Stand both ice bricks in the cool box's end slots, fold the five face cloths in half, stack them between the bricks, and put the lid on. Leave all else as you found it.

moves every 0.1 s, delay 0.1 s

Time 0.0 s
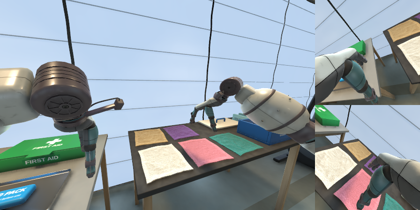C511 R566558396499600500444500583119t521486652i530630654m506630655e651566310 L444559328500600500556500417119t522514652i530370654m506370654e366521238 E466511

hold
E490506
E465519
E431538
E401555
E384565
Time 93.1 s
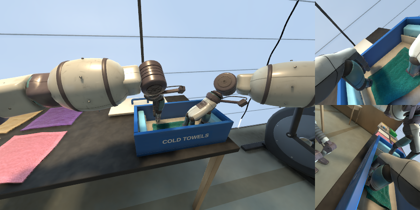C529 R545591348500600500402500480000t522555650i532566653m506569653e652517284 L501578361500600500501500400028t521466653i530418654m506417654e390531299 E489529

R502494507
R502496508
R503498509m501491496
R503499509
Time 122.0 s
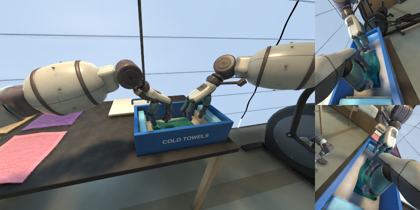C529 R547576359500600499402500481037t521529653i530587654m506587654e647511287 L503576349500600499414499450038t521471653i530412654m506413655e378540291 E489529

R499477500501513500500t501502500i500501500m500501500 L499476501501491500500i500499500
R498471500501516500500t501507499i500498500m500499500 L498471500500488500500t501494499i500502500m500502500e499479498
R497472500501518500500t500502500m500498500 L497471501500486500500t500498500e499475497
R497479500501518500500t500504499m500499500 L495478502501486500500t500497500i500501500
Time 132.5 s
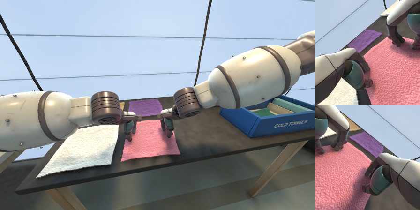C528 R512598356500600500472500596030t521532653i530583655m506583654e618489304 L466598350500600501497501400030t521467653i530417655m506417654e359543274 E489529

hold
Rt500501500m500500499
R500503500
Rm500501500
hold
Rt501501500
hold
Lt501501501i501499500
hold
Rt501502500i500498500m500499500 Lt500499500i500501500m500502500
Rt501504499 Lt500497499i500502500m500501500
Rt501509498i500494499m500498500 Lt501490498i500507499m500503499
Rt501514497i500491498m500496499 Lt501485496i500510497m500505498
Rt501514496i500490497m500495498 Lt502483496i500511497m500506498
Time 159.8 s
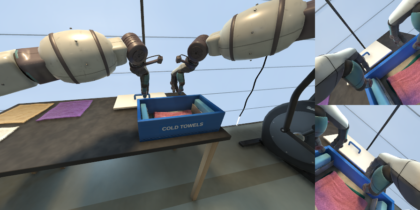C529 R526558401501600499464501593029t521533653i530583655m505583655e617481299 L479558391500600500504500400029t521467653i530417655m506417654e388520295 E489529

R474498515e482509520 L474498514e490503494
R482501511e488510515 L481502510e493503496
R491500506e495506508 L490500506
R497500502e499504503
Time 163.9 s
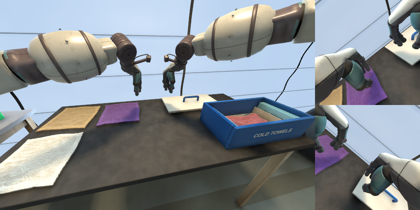C529 R517557406500600500464501593029t521533653i530583655m505583655e610485306 L471557396500600500504500400029t521467653i530417655m506417654e383521294 E489529

B512540500
B513539499
B512538500
B512536500
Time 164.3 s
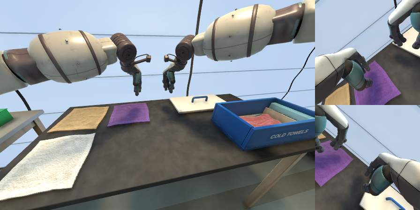C528 R517557406500600500464500593029t521533653i530583655m505583655e610485306 L471557396500600500504500400029t521467653i530417655m506417654e383521294 E489529

B511534500
B511533500
B510531500
B509530500
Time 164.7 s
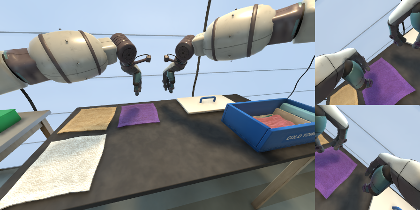C529 R517557406500600500464501593029t521533653i530583655m505583655e612485305 L471557396500600500504500400029t521467653i530417655m506417654e385521294 E489529

B509528500
B508526500
B508523499
B507521499
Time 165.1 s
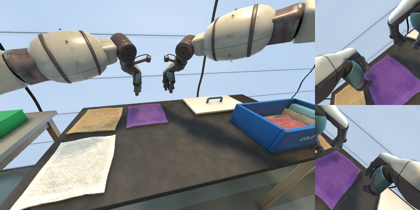C529 R517557406500600500464501593029t521533653i530583655m505583655e611485306 L471557396500600500504500400029t521467653i530417655m506417654e384521294 E489529

L501500500 B506519500
B505517500
B505515500
B504513500
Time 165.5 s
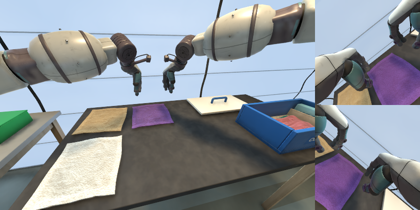C529 R517557406500600500464501593029t521533653i530583655m505583655e611485306 L471557396500600500504500400029t521467653i530417655m506417654e384521294 E489529

B503510500
B502508500
B502505500
hold
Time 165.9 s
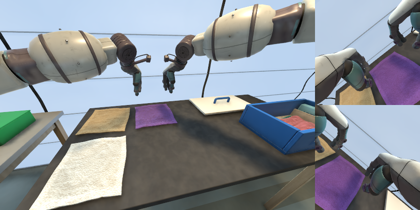C529 R517557406500600500464501593029t521533653i530583655m505583655e612485305 L471557396500600500504500400029t521467653i530417655m506417654e385521294 E489529

hold
hold
hold
hold
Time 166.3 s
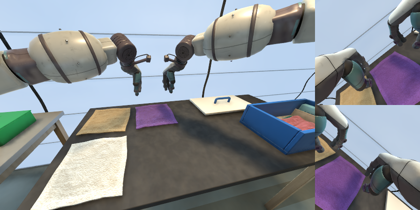C529 R517557406500600500465501593029t521533653i530583655m505583655e612485305 L471557396500600500504500400029t521467653i530417655m506417654e385521294 E489529

hold
R499508500 L500508500
R499516501t500499500i500501500m500501500 L500516500t501501500i500499500m500499500
R498527501e501512507 L500528500
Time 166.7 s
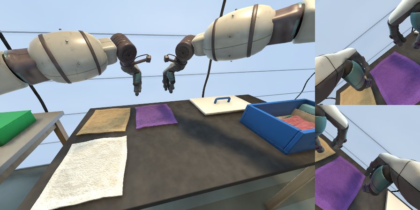C528 R517559406500600500465500593029t521533653i530583655m505583655e612486306 L471559396500600500504500400029t521467653i530417655m506417654e385523294 E489529

R497533502e505523511 L500534501t500501500
R498539501t501499500e504525512 L501539500t500501500
R499539501i500501500m500501500 L501538500i500499500m500499500
R499537500 L500537499e498517501
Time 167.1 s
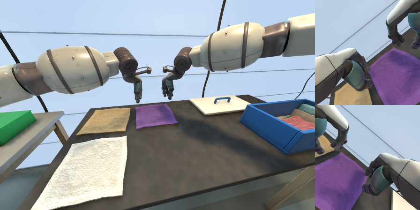C529 R516573406500600499465501594031t521532653i530584655m505584655e612494310 L471573396500600500504500400031t521468653i530416655m506416654e383530294 E489529

R498536500t500499500 L499537499e497517500
R499538500 L500537500e498516500
R500538500 L500538500e499518501
R500530501 L500530501e499514500
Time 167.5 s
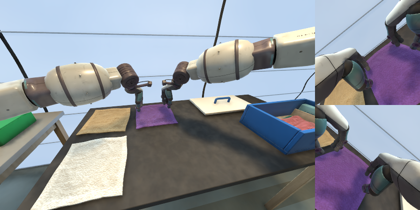C529 R516588406501600499465501594033t521531653i530585655m505585655e611499314 L471588396500600500504500400033t521468653i530416655m506415655e383537294 E489529

R501522499 L500523499
R500511499 L500510500
L500504499
hold
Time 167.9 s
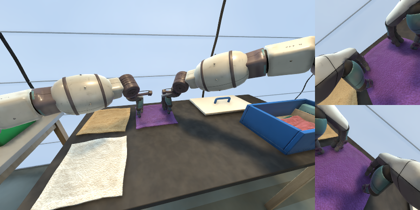C529 R516596406500600500465501594033t521531653i530585655m505585655e611502315 L471596396500600500504500400033t521468653i530415655m506415655e382541294 E489529

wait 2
R500501500 L500501500
R500502500 L500503500
R500503500 L500504500
R500503500 L500504500
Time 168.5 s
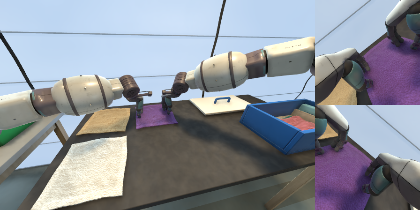C529 R516597406500600500465501594033t521531653i530585655m505585655e610502315 L471597396500600500504500400033t521468653i530416655m506415654e382541294 E489529

R500504500 L500504500
L500504500
Lt500501500i499500500
Rm501500500
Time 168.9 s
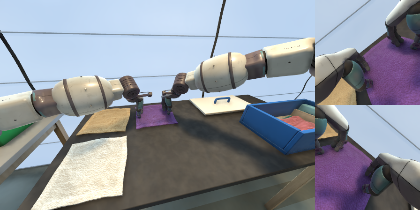C528 R516597407500600500465500594033t521531653i530584655m506585654e610502316 L471597396500600501504500400033t521468653i530416655m506415654e382541295 E489529

R500504500 L500504500t500501501
L500505500m500501500
Ri500500499
L500504500
Lt500502500
R500503500500499500500
hold
Lt501502500
Rt500502500i500501500m500499500 Lt501500500i500501500
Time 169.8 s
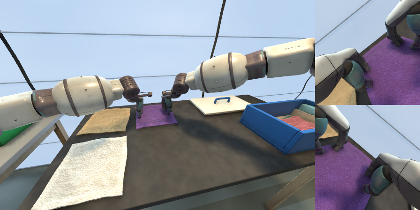C528 R516597407500600500464500593033t522532653i530585654m506585654e611502316 L471597396500600500504500400032t521468653i529416655m506415654e382541295 E489529

Rt500501500i500501501m499500500 Lt501497500i500502500
Rt500508498i500497499m500498499 L500505500t501491498i500506499m500503499
R500504501t501517496i500491498m500494498 Lt502484497i500510498m500505499
R500504501t502525493i500485496m500491497 Lt502481495i500512497m500507498
Rt503525491i499484495m500491497 Lt502480494i500513496m500508498
Rt502516494i499488496m500492498 Lt501488496m500507498
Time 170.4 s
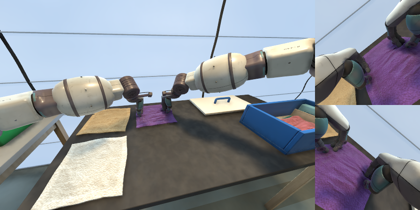C529 R516598406500600500464500593002t523553648i530574651m506577651e611502315 L471597396500600501504501400006t523450649i530426652m506420653e382541294 E489529

R500502500t501506498i500494499m500496500 Lt500497500i500504499m500505500
R500503500t500502500i500496500m500499501 Lt499502501i500502500m500502500
Rt500498502i500498501m500501502 L499504499t499505502i500500501m500501501
Rt499496503i500500501 Lt499506503
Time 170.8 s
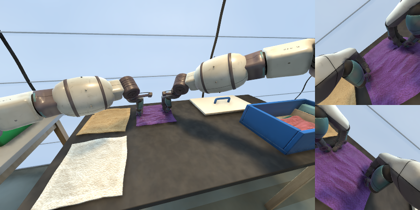C528 R516598407500600500464500593001t523553648i529573652m506574652e611502316 L471597396500600501504501400006t523450650i530426653m506422653e382542295 E489529

Rt499494503i500501501 Lt499506502i500499501m500501501
Rm500501501 L500505500t499505502
Rt499494501i500502501m500502501 Lt499505502i500498501
Rt499491502i500504501m500504501 Lt499507502i500496501m500500501
Rt499489503i501505502m500505502 Lt499508502m500499501
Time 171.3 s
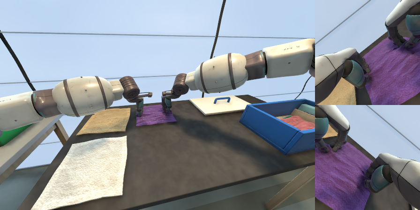C528 R516598407500600500464500593006t522547651i529573653m506574653e611502316 L471597396500600501504501400010t522455652i530426654m506422654e382542295 E489529

Rt500493502i501504502m500502502 Lt500506501i500498501m500501501
Ri500503502 Lt500506501m500502501
Rt500497501 L499505500t500503501m500501501
Ri500502501
Rt501505499i500498499m500499500 Lt500494499i500504499m500502499
R500504500t501512497i500494498m500496499 Lt501487496i500509497m500505498
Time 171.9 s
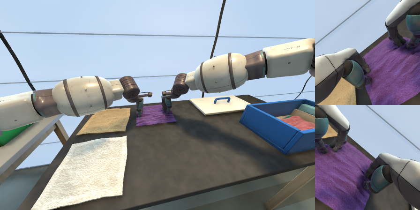C528 R516597407500600501464500593011t521543652i530574654m506575654e611502316 L471597396500600501504501400014t522458653i529424654m506422655e382542295 E489529

Rt502517494i500490496m500495498 Lt502480493i500513495m500508497
Rt502520492i500486495m500493497 Lt503479492i500514495m500509497
Rt502520492i500485495m500493497 L500504499t503479491i500515494m501508497
Rt502521491i499484494m501494498 Lt503477490i499516494m501507497
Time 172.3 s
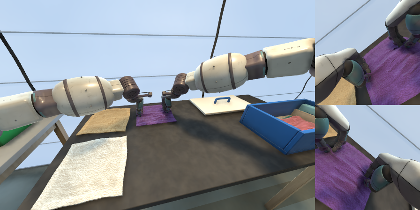C529 R516598407500600500464500593000t522551650i530571653m506571652e611502316 L471597396500600501504501400002t522451651i530429653m506427653e382542294 E489529

Rt503522490i499483493m501495498 Lt503477490i499517494
R500504500t503523490i499482493m500494498 Lt503477490i499518493m500506498
L499504500t503476490
Rm500494498 L499505500i499519493m500506498
Rt503524490i500481493m501494498
Lt503475489m500507497
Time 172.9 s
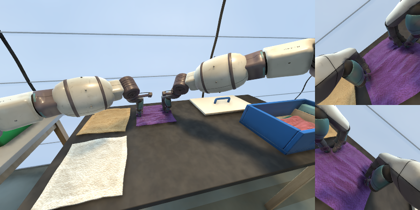C528 R516598407500600501464499593000t522552651i530571654m506568652e611502316 L471597396501600501504501400000t522450651i529429654m506430652e382542295 E489529

Ri499480492 Li500520492m500507498
Rt503525489i499480492m500493497
Lt504474489i501520492
hold
